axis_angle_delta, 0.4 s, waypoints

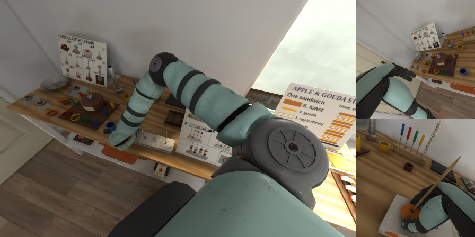R 495 -104 47, 30 14 -94, 42 -91 0, 29, tips 12 17 105, 18 59 106, 4 58 105. L 414 147 519, 0 0 -100, -100 0 0, 81, tips 13 10 103, 18 -89 104, 3 -90 105. Base. Head -39 47. Camera 108 -49 607, 46 -43 -78, -62 -78 7

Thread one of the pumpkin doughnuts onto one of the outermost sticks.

right position: 0.0 0.0 3.9; gripper: 4.3; thumb: 0.0 -0.8 -0.1; index: 0.0 1.0 -0.1; middle: 0.0 1.0 0.0
left position: 0.0 0.0 0.0
base: 0.0 0.0 0.0
